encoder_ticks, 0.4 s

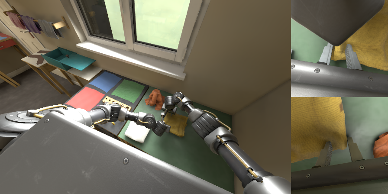R joints 50 -9 -63 35 -57 -56 -70, 565 -13 20, 17 -12 -98, 7 99 -11, 37. L joints 36 13 -87 91 -22 -69 108, 442 -4 22, 49 -14 -86, -8 -99 11, 30. Torso joints 899. Base. Head 22 53. Camera 119 28 787, 56 23 -80, 38 -93 0
2622,1943,1327,2447,1395,1410,1257,37,2462,2199,1060,3087,1800,1262,3272,30,899,0,0,2048,2299,2651

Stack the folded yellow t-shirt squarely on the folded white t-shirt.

2624,1942,1328,2440,1392,1410,1254,27,2462,2195,1060,3081,1804,1270,3271,24,899,0,0,2048,2297,2651
